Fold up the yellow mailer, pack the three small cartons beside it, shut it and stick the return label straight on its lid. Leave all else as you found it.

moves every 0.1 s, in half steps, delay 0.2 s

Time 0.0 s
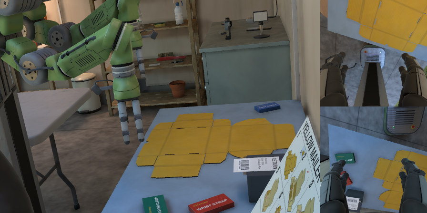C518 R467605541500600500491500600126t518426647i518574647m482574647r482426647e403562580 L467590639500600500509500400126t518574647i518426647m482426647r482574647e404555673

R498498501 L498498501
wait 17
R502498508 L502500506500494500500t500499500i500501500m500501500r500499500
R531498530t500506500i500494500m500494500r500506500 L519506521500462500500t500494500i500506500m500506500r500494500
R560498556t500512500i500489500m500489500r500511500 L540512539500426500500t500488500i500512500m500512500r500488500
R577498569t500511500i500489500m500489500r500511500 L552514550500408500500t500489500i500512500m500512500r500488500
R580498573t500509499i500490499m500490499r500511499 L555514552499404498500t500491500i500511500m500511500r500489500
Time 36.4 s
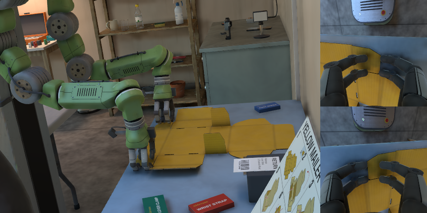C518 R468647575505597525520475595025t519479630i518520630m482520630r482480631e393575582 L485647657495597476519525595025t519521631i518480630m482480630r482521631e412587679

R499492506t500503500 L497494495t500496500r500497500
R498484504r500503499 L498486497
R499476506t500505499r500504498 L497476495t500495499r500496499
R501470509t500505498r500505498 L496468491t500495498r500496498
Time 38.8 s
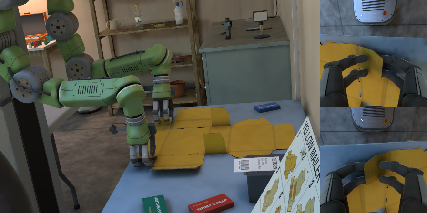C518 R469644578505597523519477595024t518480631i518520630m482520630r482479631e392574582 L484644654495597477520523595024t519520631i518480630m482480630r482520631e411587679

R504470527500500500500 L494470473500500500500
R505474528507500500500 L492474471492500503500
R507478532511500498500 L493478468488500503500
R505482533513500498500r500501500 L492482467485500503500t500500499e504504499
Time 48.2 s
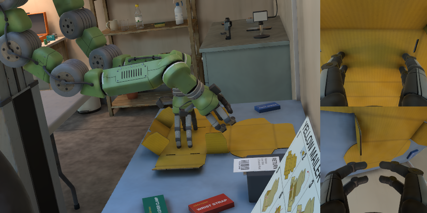C518 R539627581559576527497469595024t518479631i518520630m482520630r482480631e427572576 L504645614501600500520500598126t518575646i518425646m482425646r482575646e440579658

R478514507 Lm500507503r500493503
R477492506498502497500 Li500509504
R476486507499500496500t500501499 Li500510504
R471482508499500496500
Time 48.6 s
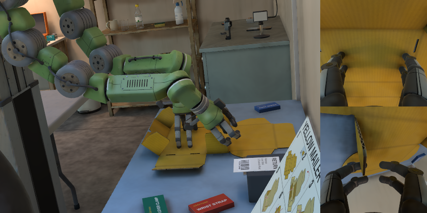C518 R538634582560576526497469595025t518479632i518520630m482520630r482480631e424575577 L504645614501600500520500598126t518575646i518425646m482425646r482574646e440579658

R466480507499500496500t500502498 Lr500493503
R461482507498500494500 Lt499490504
R460484508498502494500t500503498 Lr500492503
R458488509499502496500 Li500511504
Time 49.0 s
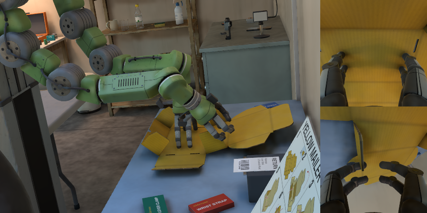C518 R533629583564573525496471595025t518478632i518520630m482520630r482480631e416577579 L504645614501600500520500598126t518575646i518425646m482425646r482574647e440579658

R456492511499500496500 Lt499490503
R456496511498500494500t501502498 Lm500508503
R455500512500500493500
R456504511501500494500
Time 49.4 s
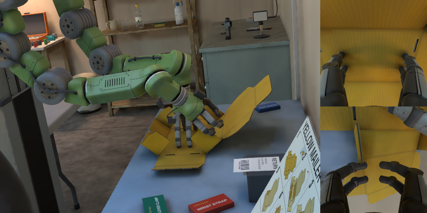C518 R525625584567570524494472596024t518480631i518520630m482520630r482480631e406579581 L504645614501600500520500598126t518574647i518425646m482425646r482574647e440579658

R456510511499502496500
R458514509498500494500 Li500512504
R458518509500500493500t500499501
R461522510501500494500t500499502 Li500512503r500493502
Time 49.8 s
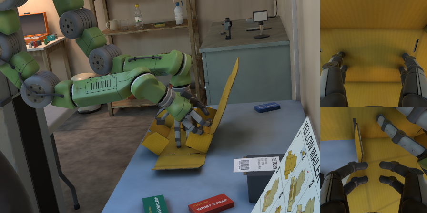C518 R517625586571567523493474596022t519482629i518520630m482520630r482480631e395580582 L504645614501600500520500598126t518574647i518425646m482426647r482574647e440579658

R467522508499500496500
R482516505t500498502
Rt500498502 Lt500489503m500508503
Rt500497502
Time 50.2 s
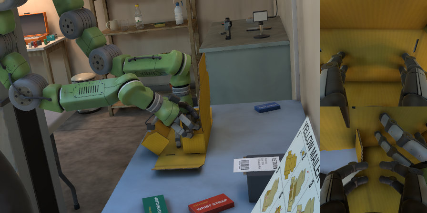C518 R510627587574563523492475596022t519482629i518520630m482520630r482480631e388581583 L504645614501600500520500598126t518575647i518426646m482426647r482574646e440579658

R498510501 Li500511504
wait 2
Rt499496503 L495478506t500491501i500510502m500508501r500493501
L497432509501498502500t500488500i500513500m500511500r500489500
L506396513t500492499i500509499m500509499r500490499
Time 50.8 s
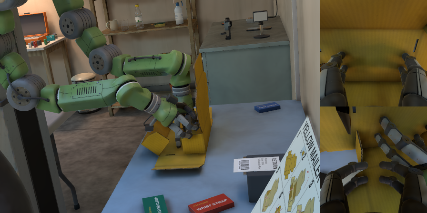C518 R510627588574563523492475596022t518482629i518520630m482520630r482480631e388581583 L503643615500600500520500598120t518568648i518432648m482430648r482570648e440579658

Rt500495503 L509396523t500493499i500508498m500507498r500491499
Rt500495503i500502501 L514430556498500501500t500495500i500509499m500508499r500490500
Ri500502501 L518472590t500495500i500510500m500510500r500489500
Ri500501500 L519512598t500494500i500505500m500511500r500489500
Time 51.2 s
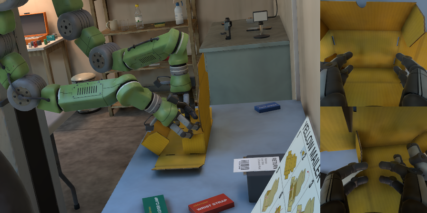C518 R510627587574564523492475596022t518481630i518519630m482520630r482480631e388581583 L505624621501600500519500598097t518558647i518445647m482442647r482557647e440577660

Rt500495503 L515538582t500492500i500505500m500504500r500496500
L507568534t500492500i500504500m500504500r500496500
L499582491t500497501i500510500m500510500r500490500
L496558481t500483499i500532495m500533495r500466495
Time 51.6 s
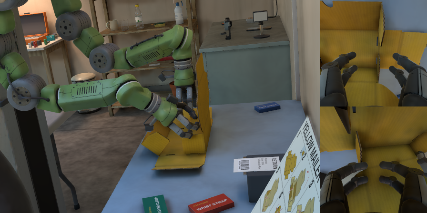C518 R510627588574564522492475597024t518480630i518520631m482520630r482480631e388581583 L508632636499600499519501598081t518550647i518452647m482451647r482549647e439579667

Rt501495504 L496524491501500497500t500500499i500499500m500501500r500500499
Lt500497499i500502500m500502500r500499500
Lt500506500i500483501m500483501r500518501
hold
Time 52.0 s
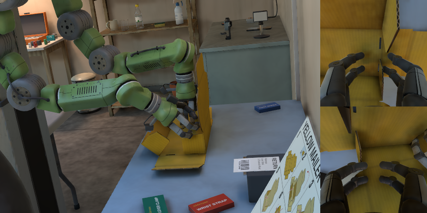C518 R510627587574564522492475597024t518480630i518520630m482520630r482480631e388581583 L507639634500600500519500598065t518544647i518463647m482464647r482536646e438581666

Lr500508500
Lr500503500
R498512501
hold
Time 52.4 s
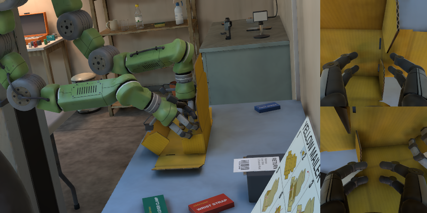C518 R510627588574564522492475597024t519480631i518520630m482520630r482480631e388581583 L507639634500600500519500598075t518546647i518454646m482454646r482546646e438581666

hold
Rt500494503
L502502499
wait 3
Lm500516500r500484500
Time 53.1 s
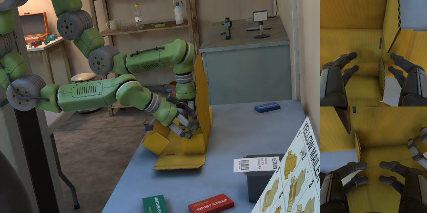C518 R510627588574564522492475597025t519480630i518520630m482520630r482480631e388581583 L508639634500600500519500598076t518546647i518454646m482454646r482546646e438581666

Lm500512502r500488502
Lm500516500r500484500
Lm500515499r500484499
Rt500495504 Lm500516498r500484498
Lm500515498r500485498
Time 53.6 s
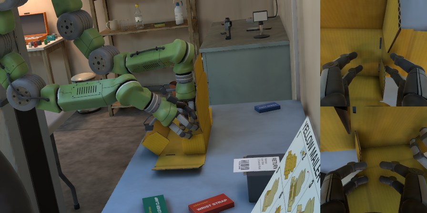C518 R510627588574564522492475597025t519480630i518520630m482520630r482480631e388581583 L508639634500600500519500598076t518546647i518454646m482469647r482531647e438581666

Lm500514498r500485498
Rt499495504 Lm500514497r500486497
Lm500514497r500486496
Lm500510497r500489497
